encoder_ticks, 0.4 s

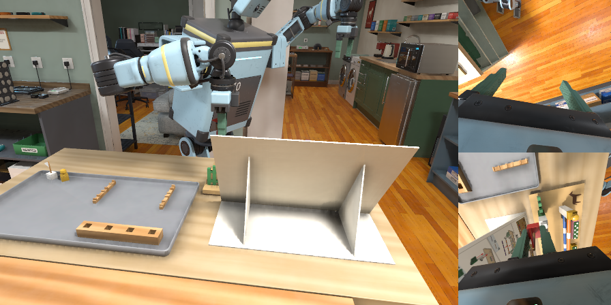R joints 99 78 -69 120 95 -102 4, 377 -396 1066, 0 0 -100, -61 79 0, 22. L joints 19 119 18 109 124 -97 26, 347 430 1230, 0 0 -100, 0 100 0, 110. Torso joints 473. Base. Camera 918 -953 1339, -62 68 -40, 73 68 1
3178,2941,1258,3412,3128,890,2095,22,2262,3403,2258,3287,3459,943,2340,110,473,0,0,2048

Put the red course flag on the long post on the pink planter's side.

3193,2875,1215,3416,3110,915,2183,0,2265,3403,2259,3287,3461,941,2340,110,472,0,0,2048
